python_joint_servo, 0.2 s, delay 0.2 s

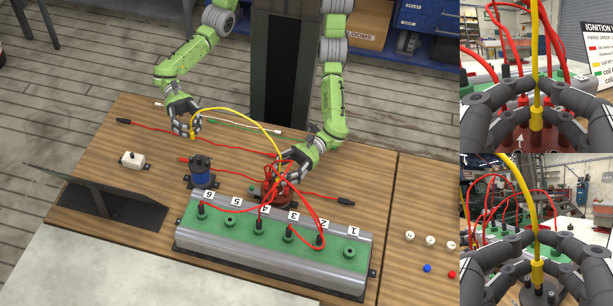R joints 17 -26 52 66 107 -67 21, 596 -139 1038, 77 64 0, 64 -77 -1, 1, tips 19 -8 145, 18 9 145, -18 12 145, -18 -11 145. L joints 14 -12 31 62 115 -52 -1, 633 153 954, 86 -50 1, -50 -86 -1, 1, tips 19 8 145, 18 -9 145, -18 -11 145, -18 12 146. Torso joints 766. Base. Camera 1538 307 2252, -58 -20 -79, -30 95 -2
right.servo_j([0.304, -0.450, 0.905, 1.148, 1.867, -1.175, 0.368])
right.gripper.move(0.001)
right.move_thumb(0.019, -0.008, 0.145)
right.move_index(0.018, 0.009, 0.145)
right.move_middle(-0.018, 0.012, 0.145)
right.move_ring(-0.018, -0.011, 0.145)
left.servo_j([0.241, -0.213, 0.533, 1.079, 2.002, -0.916, -0.020])
left.gripper.move(0.001)
left.move_thumb(0.019, 0.008, 0.145)
left.move_index(0.018, -0.009, 0.145)
left.move_middle(-0.018, -0.011, 0.145)
left.move_ring(-0.018, 0.012, 0.146)
torso.move(0.766)
base.move(0.000, 0.000, 0.000)

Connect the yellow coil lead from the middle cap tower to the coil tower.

right.servo_j([0.301, -0.445, 0.906, 1.143, 1.862, -1.171, 0.371])
right.gripper.move(0.000)
right.move_thumb(0.019, 0.021, 0.126)
right.move_index(0.018, -0.032, 0.114)
right.move_middle(-0.018, -0.032, 0.113)
right.move_ring(-0.018, 0.033, 0.113)
left.servo_j([0.243, -0.191, 0.489, 1.044, 2.032, -0.925, -0.069])
left.gripper.move(0.000)
left.move_thumb(0.019, -0.031, 0.112)
left.move_index(0.018, 0.043, 0.092)
left.move_middle(-0.018, 0.042, 0.092)
left.move_ring(-0.018, -0.043, 0.092)
torso.move(0.765)
